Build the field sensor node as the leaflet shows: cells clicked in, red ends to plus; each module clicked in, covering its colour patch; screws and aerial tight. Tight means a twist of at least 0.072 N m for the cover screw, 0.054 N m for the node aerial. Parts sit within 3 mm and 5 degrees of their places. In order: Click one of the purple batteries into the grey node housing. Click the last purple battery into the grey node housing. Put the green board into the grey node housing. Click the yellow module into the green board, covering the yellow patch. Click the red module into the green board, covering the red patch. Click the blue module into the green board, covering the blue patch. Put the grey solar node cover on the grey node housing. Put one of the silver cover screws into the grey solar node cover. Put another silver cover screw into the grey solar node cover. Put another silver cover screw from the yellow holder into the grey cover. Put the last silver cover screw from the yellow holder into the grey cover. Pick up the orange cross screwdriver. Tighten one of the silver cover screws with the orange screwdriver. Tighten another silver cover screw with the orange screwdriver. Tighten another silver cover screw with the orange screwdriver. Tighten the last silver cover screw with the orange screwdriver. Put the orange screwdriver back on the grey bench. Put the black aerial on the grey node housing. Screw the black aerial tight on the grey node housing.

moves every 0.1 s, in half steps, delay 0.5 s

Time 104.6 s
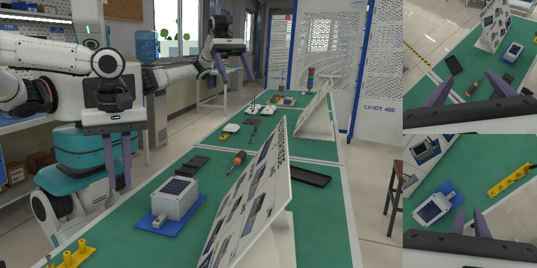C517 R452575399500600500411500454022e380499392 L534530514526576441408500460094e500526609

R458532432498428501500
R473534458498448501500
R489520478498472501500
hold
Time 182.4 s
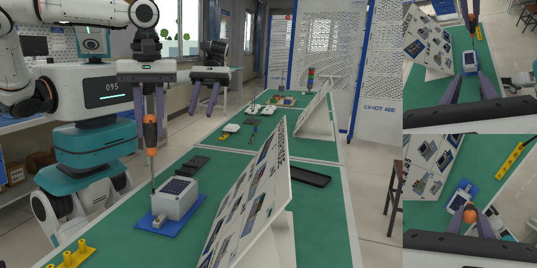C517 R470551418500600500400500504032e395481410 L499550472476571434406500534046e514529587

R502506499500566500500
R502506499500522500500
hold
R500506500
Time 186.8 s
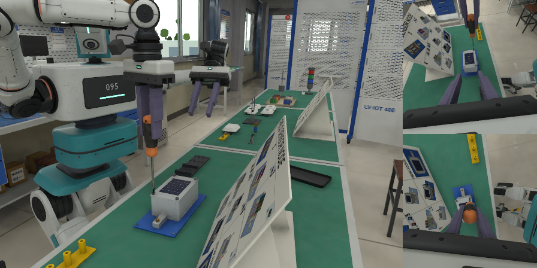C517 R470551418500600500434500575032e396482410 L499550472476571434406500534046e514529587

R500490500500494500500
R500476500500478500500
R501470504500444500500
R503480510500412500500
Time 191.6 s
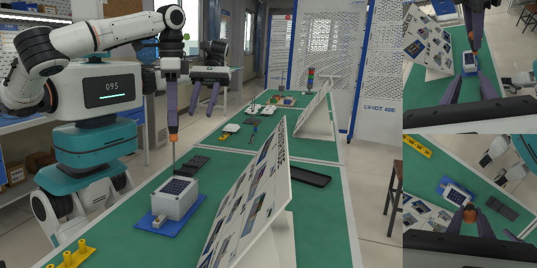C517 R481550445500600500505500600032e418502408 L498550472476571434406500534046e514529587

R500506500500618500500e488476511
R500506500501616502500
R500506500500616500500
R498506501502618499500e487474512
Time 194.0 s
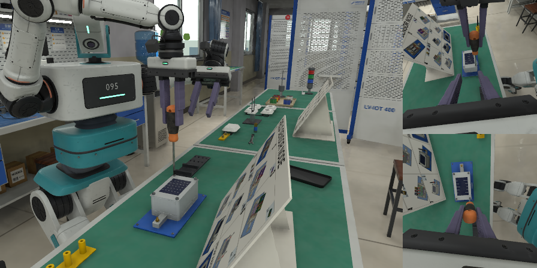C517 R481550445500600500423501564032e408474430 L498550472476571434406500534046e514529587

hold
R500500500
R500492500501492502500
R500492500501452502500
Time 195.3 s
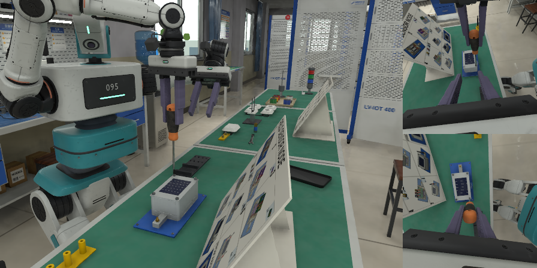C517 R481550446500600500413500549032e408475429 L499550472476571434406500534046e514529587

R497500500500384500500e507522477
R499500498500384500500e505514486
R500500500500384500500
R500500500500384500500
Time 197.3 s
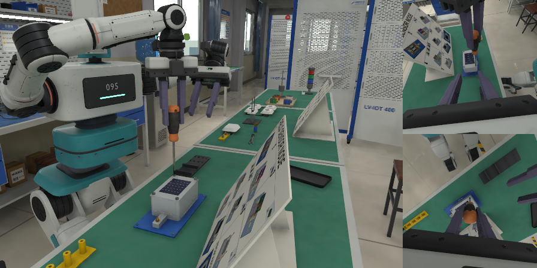C517 R481550445500600500591500541032e418500409 L499550472476571434406500534046e514529587

R498506501500618500500e486474511
R498506501500618500500
R498506501500618500500
R501506502500618500500
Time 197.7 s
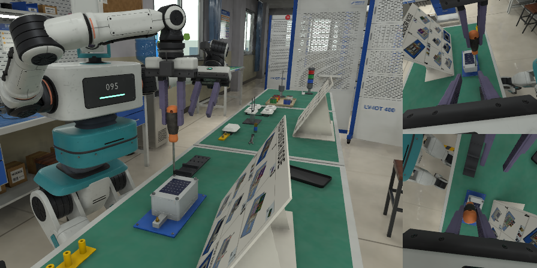C517 R481551445500600500593500464032e416496410 L499550472476571434406500534046e514529587

R501506502500618500500
R501506502500618500500
R501506502500618500500
R501506502500618500500
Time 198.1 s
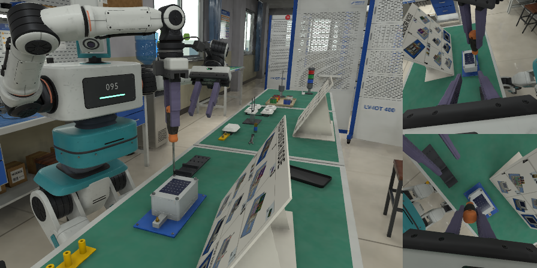C517 R480551445500600500530500405032e413491412 L499550472476571434406500534046e514529587

R501506502500618500500
R501506502500618500500e490470533
R501506502500618500500
R501506502500618500500
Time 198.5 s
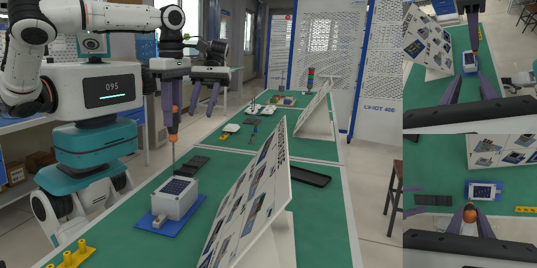C517 R480551445500600500444500417032e412486416 L499550472476571434406500534046e514529587

R503506500500618500500
R502506499500616500500
R502508499500608500500
R500508500500598500500e497474552
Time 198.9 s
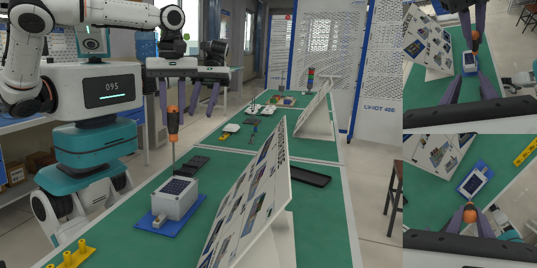C517 R481551445500600500400500492032e410480422 L499550472476571434406500534046e514529587

R500508500500574500500e496474564
R500508500498536501500e499486541
Re502496513
hold
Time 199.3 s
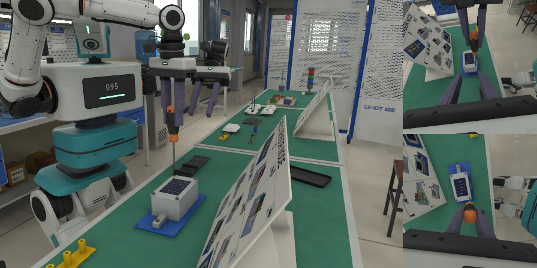C517 R481551445500600500431500572032e408475429 L499550472476571434406500534046e514529587

hold
R500500500
R500494500500494500500
R500492500500452500500
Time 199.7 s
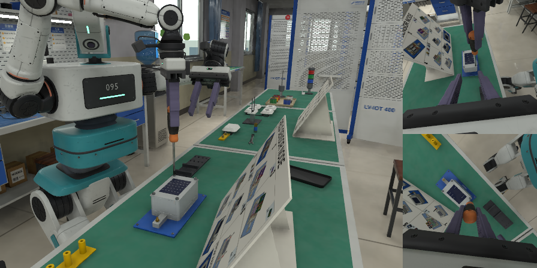C517 R481551445500600500476500597032e407470439 L498550472476571434406500534046e514529587

R498494501500406500500
R497500500501388502500
R500500500500386500500e508532441
R500498500500386500500
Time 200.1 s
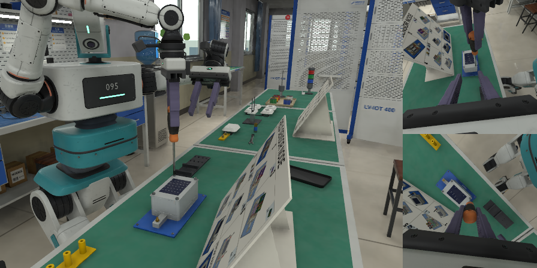C517 R481551445500600500477500597032e407470440 L499550472476571434406500534046e514529587

R499500498500384500500
R499500498500384500500
R497500500500386500500
R498500501500386500500
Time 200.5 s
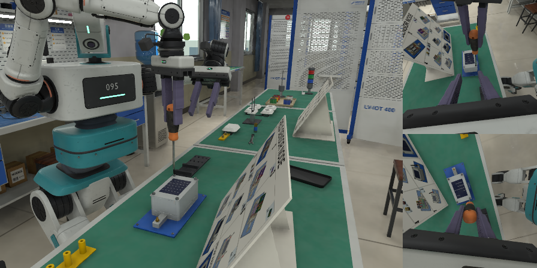C517 R481550445500600500426500567032e408473432 L499550472476571434406500534046e514529587

R500500500500384500500e509524478
R499500498500384500500
R499500498500384500500e506518485
R499500498500384500500
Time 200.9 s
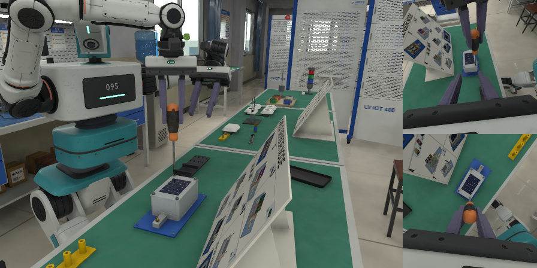C517 R481550445500600500401500484032e409480422 L499550472476571434406500534046e514529587

R500500500500384500500
R502500499498386501500e512524486
R502500499498386501500
R500500500500384500500
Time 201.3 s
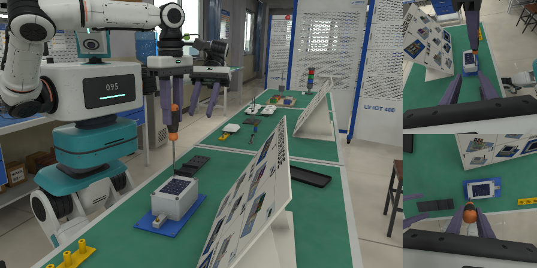C517 R480550445500600500450500413032e411486416 L499550472476571434406500534046e514529587

R502500499500384500500e509522488
R502500499500384500500
R501500502498384501500
R501500502498384501500
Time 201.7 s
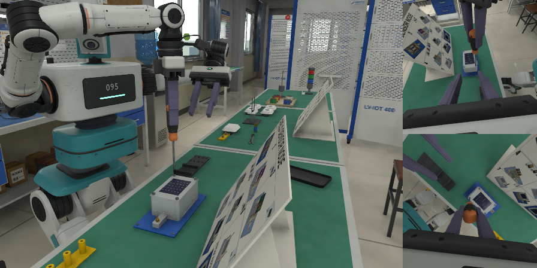C517 R480550445500600500536500407032e413491413 L499550472476571434406500534046e514529587

R501502502498392501500
R500508500500434500500e505510496
R500512500501486502500
R500508500500548500500
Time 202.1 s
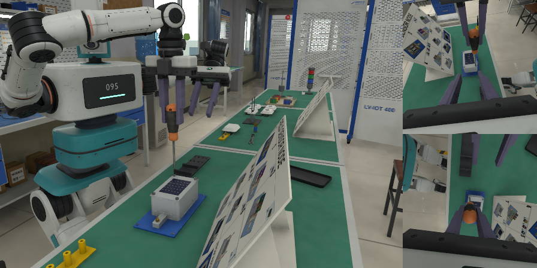C517 R481550445501600500595499470032e415496410 L499550472476571434406500534046e514529587

R500508500500594500500
R499508498500614500500
R499506498500618500500e488476507
R500506500500618500500
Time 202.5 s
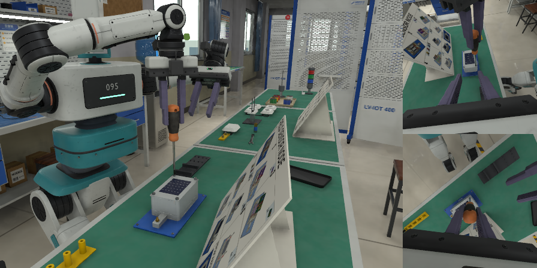C517 R481550445500600500591500542032e418500409 L499550472476571434406500534046e514529587

R498506501500618500500
R498506501500618500500
R498506501500618500500e487472515
R501508502500618500500
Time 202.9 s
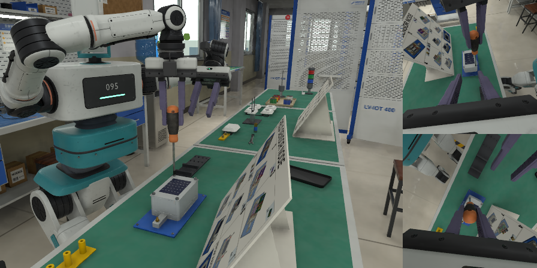C517 R481551445500600500599500485032e416498409 L499550472476571434406500534046e514529587

R501508502500616500500
R501508502500616500500
R501508502500618500500
R501508502500618500500
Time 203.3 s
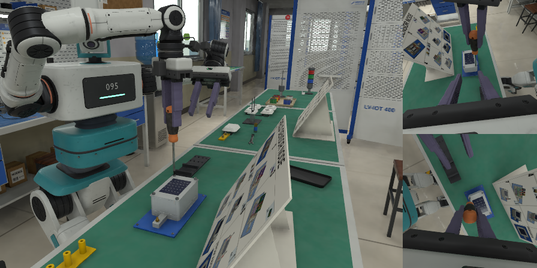C517 R480551445500600500550500413032e414493411 L499550472476571434406500534046e514529587

R501508502500618500500
R501508502500618500500
R501508502500618500500
R501508502500618500500
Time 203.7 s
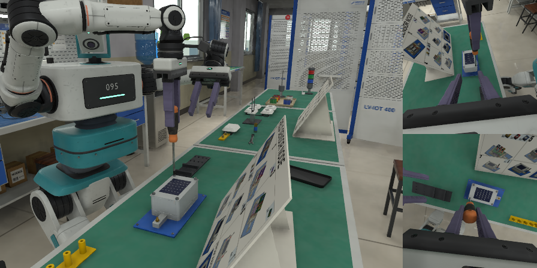C517 R480551445500600500464500407032e412487415 L499550472476571434406500534046e514529587

R502508499500618500500
R502508499500618500500e493472540
R502508499500616500500
R500508500498608501500
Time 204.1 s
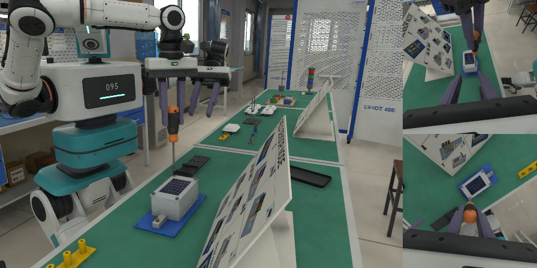C517 R481551445500600500405500470032e410482420 L499550472476571434406500534046e514529587

R500508500498598501500e498476550
R500508500500574500500e498476560
R500508500500536500500e500486540
hold
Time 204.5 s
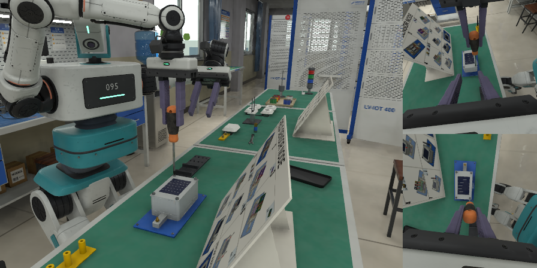C517 R481551445500600500417500556032e408476427 L499550472476571434406500534046e514529587

hold
hold
R500500500
R500494500500494500500
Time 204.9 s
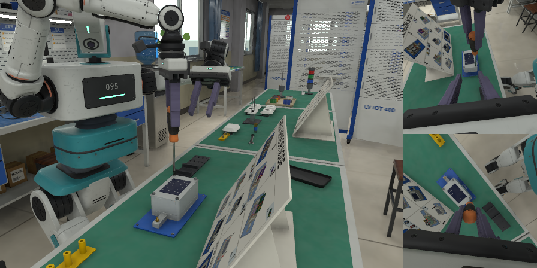C517 R481551445500600500473500596032e407471438 L498550472476571434406500534046e514529587

R500494500500452500500
R500496500500406500500
R499500498501388502500
R498500501500386500500e507532440
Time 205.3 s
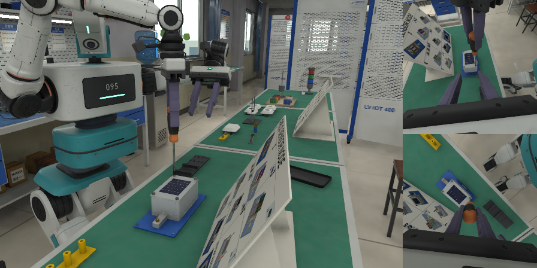C517 R481551445500600500477500597032e407470440 L499550472476571434406500534046e514529587

R498498501500386500500
R499498498500384500500
R499500498500384500500
R497500500500386500500
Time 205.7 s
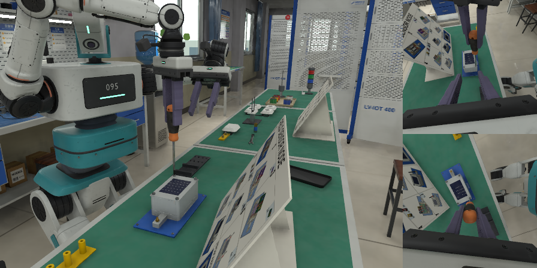C517 R481550445500600500434500575032e407472435 L499550472476571434406500534046e514529587

R500500500500386500500
R500500500500384500500e509524478
R499500498500384500500
R499500498500384500500e505518484
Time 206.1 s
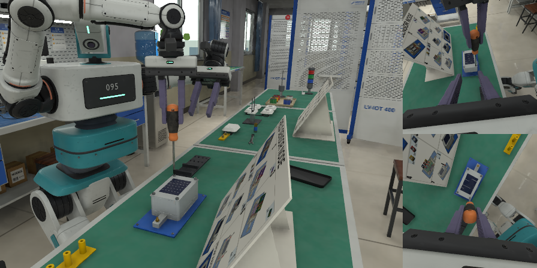C517 R481550445500600500400500495032e409478424 L499550472476571434406500534046e514529587

R499500498500384500500
R500500500500384500500
R500502500500386500500e510522487
R502500499500386500500
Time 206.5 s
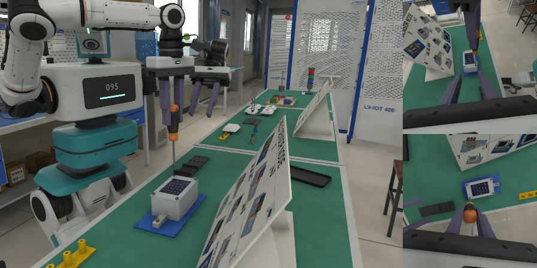C517 R481550445500600500441500419032e411484417 L499550472476571434406500534046e514529587

R502498499500384500500
R502500499498384501500
R502500499498384501500
R501500502500384500500e510518493
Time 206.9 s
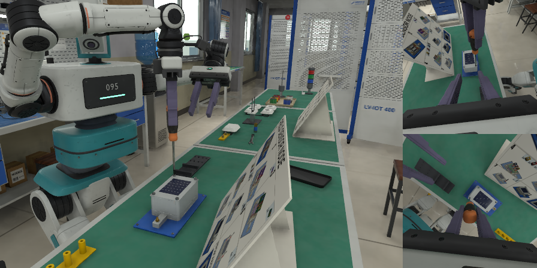C517 R480550445500600500526500403032e413490413 L499550472476571434406500534046e514529587

R501500502500384500500
R500502500500392500500
R500508500498434501500
R500512500498486501500
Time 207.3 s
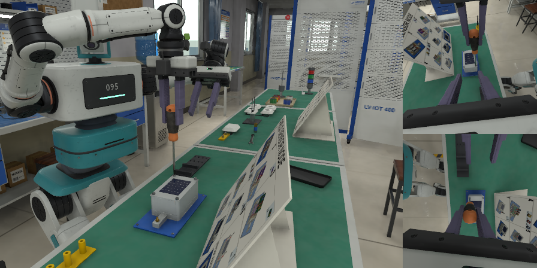C517 R481550445500600500591500460032e415495410 L499550472476571434406500534046e514529587

R500510500500546500500
R500510500500594500500e491482504
R500508500500612500500e488476507
R500508500500616500500e488478507
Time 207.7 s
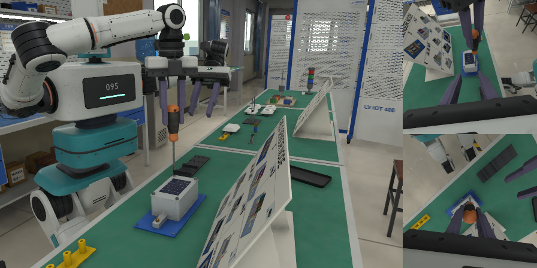C517 R481550445500600500592500539032e417500409 L499550472476571434406500534046e514529587

R500508500500616500500e488480507
R500508500500616500500e489478508
R500508500500616500500e487476510
R498508501500616500500
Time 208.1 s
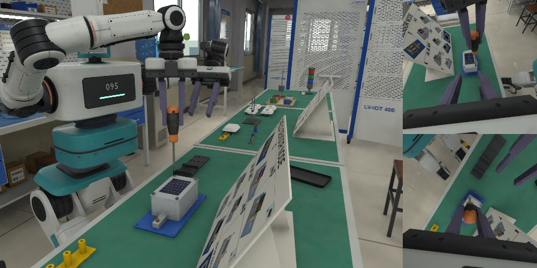C517 R481551445500600500600500497032e417499409 L498550472476571434406500534046e514529587

R498508501500616500500
R501508502500616500500
R501508502500618500500
R501508502500618500500
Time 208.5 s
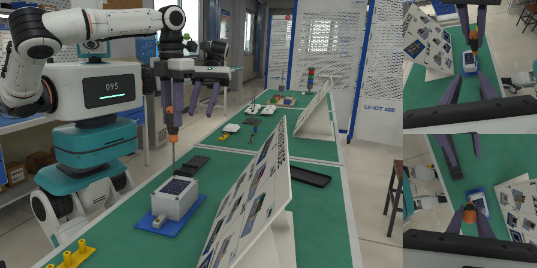C517 R481551445500600500561500421032e415493411 L499550472476571434406500534046e514529587

R501508502499616498500
R501508502499616498500
R503508500500616500500
R502506499500616500500
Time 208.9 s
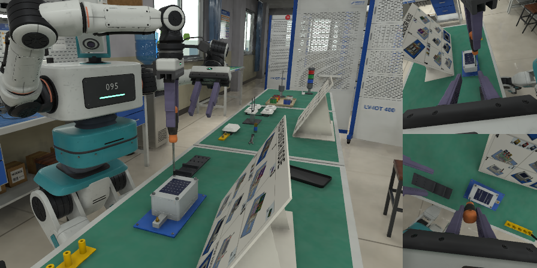C517 R480551445500600500478500403032e412488414 L498550472476571434406500534046e514529587

R502508499500616500500
R502508499500616500500e491472537
R503508500498618501500
R501508502498610501500
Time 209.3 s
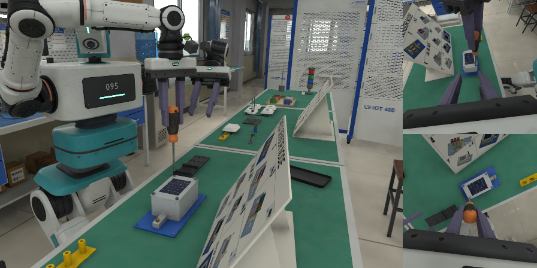C517 R480551445500600500410500455032e410483418 L498550472476571434406500534046e514529587

R500508500500568500500
R499506498500526500500
hold
hold
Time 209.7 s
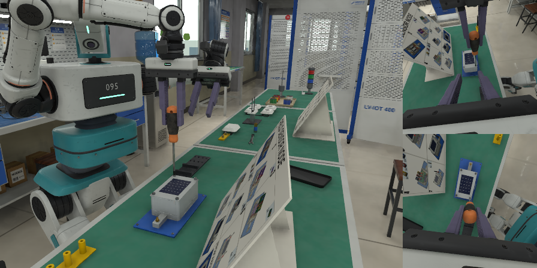C517 R481551445500600501408500540032e409478425 L498550472476571434406500534046e514529587

R500492500500496500500
R502480499500480500500
R503476498500446500500
R505484496500414500500
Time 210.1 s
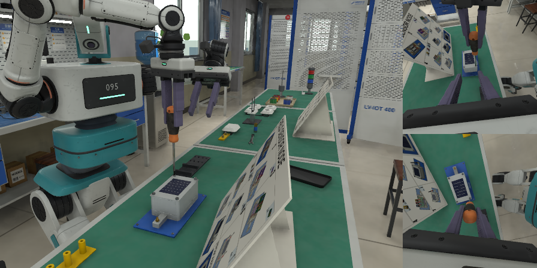C517 R481551445500600500432500573032e408474430 L499550472476571434406500534046e514529587

R508492497498400501500
R510494497498396501500
R510494497500396500500
R509496496500396500500e513520480
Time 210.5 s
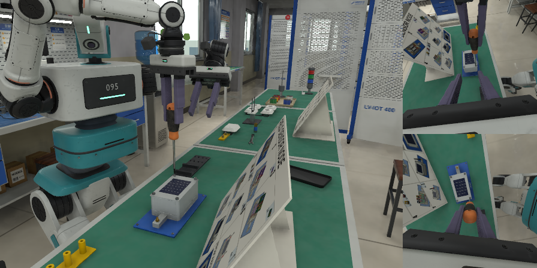C517 R481548445500600500423500563032e408475429 L499550472476571434406500534046e514529587

R511498494500396500500e513520485
R512496496500396500500e513524485
R512498496500396500500e515524486
R512498496500396500500e514524489
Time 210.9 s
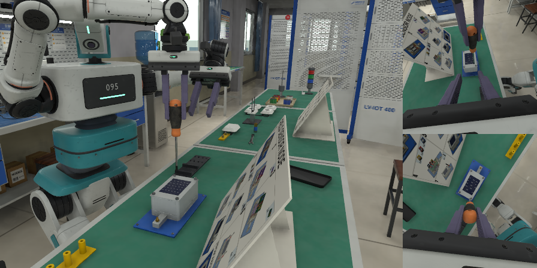C517 R483546445500600499400500491032e411480424 L499550472476571434406500534046e514529587

R509498496500396500500e514524489
R509498496500396500500e514522492
R512498496500396500500e515520493
R512500496500396500500e516520495
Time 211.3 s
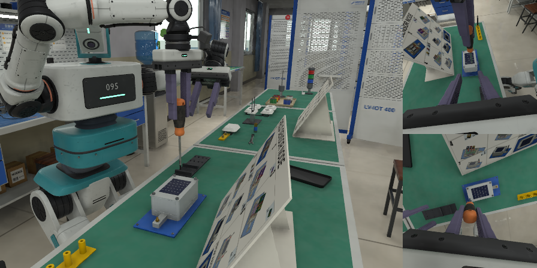C517 R485546444500600500437500422032e414485420 L499550472476571434406500534046e514529587

R512500496500396500500
R511500494500396500500
R510500497498396501500
R510500497497396500500
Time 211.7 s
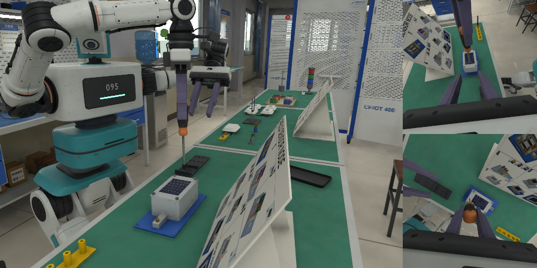C517 R488545442500600500513500401032e417490418 L499550472476571434406500534046e514529587

R510500497500396500500
R511500494500396500500
R511502494500396500500
R512502496498396501500e508510507
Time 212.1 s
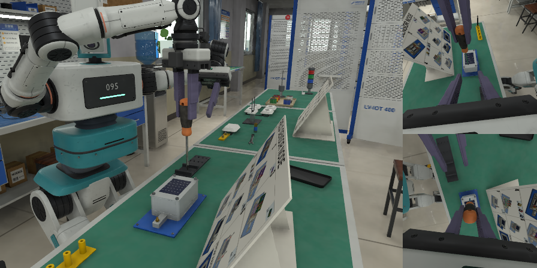C517 R490545441500600500580500440032e421495417 L499550472476571434406500534046e514529587

R510502497498396501500e512508509
R510504497497396500500e508502507
R509506496500396500500e502498506
R509504496500400500500e504502505
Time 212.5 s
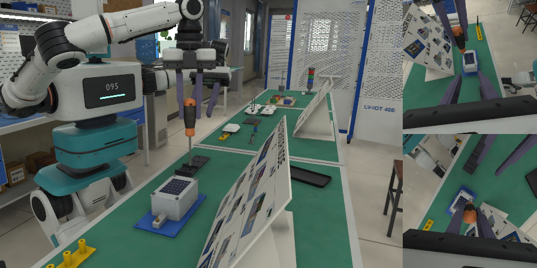C517 R493545440500600500599500517032e424499417 L499550472476571434406500534046e514529587

R506506498500416500500
R503506500500438500500
R502504499499466498500
hold
